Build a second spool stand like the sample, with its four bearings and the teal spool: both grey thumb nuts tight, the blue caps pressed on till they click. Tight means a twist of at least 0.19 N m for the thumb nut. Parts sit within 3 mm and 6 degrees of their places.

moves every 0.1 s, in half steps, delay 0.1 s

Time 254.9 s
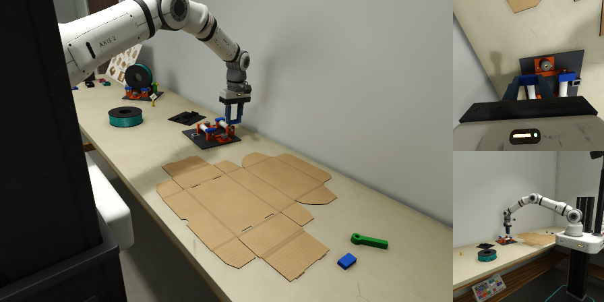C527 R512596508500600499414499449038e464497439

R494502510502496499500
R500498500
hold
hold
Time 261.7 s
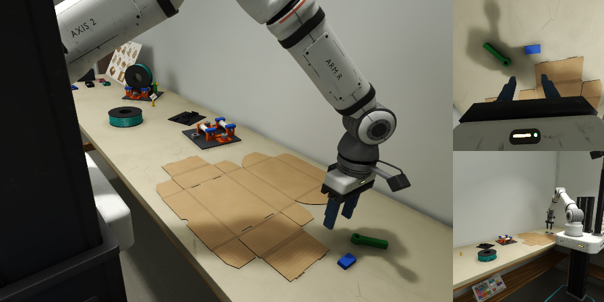C527 R568597367500600500418500443053e495480366

R519530454
R508520480
hold
hold
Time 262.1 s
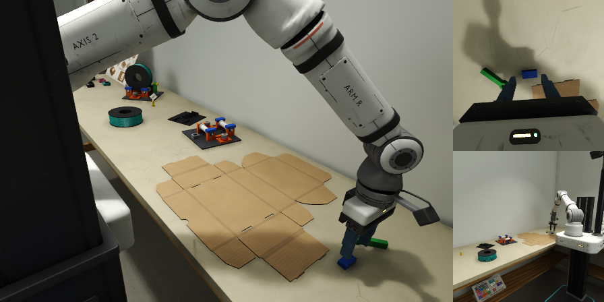C527 R572603356500600500418500443053e499487359

hold
hold
hold
hold
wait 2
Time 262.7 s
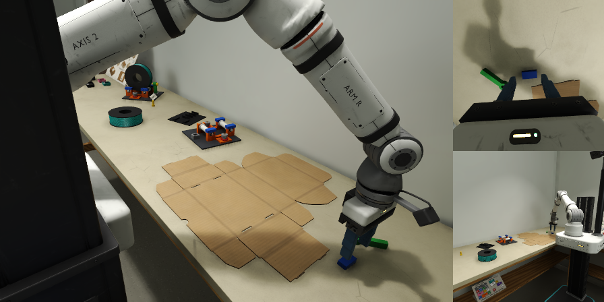C527 R572603356500600500418500443053e499487360

R496520502500498500500
R494542505
R494552505500498500500
R497544504
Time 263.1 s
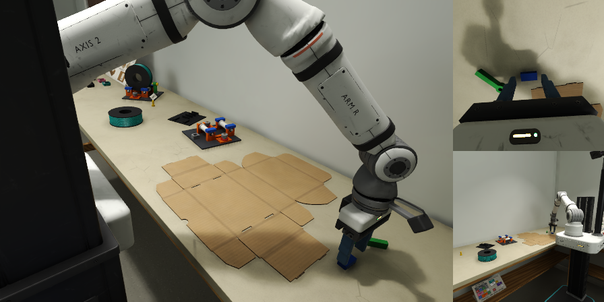C527 R571608357500600500419500442053e500489360

R498526501
hold
hold
R500498500500500500460
